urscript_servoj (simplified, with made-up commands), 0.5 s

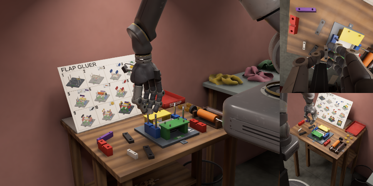R joints -32 32 -26 115 5 43 65, 544 70 150, 2 -6 -100, 18 -98 6, 7, tips 0 -17 176, 30 11 178, 0 13 178, -30 13 178. Torso joints 797. Base. Camera -238 735 547, 74 -60 -32, -64 -77 -4
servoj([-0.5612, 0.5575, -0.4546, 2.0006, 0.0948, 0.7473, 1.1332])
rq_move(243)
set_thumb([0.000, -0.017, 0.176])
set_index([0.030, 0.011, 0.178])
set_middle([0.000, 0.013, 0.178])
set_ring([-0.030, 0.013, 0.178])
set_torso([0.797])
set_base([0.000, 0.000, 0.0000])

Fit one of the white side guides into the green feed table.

servoj([-0.4845, 0.5747, -0.4995, 2.1338, 0.2314, 0.6218, 1.2347])
rq_move(255)
set_thumb([0.000, -0.009, 0.172])
set_index([0.030, 0.007, 0.176])
set_middle([0.000, 0.008, 0.176])
set_ring([-0.030, 0.010, 0.176])
set_base([0.000, 0.000, 0.0001])
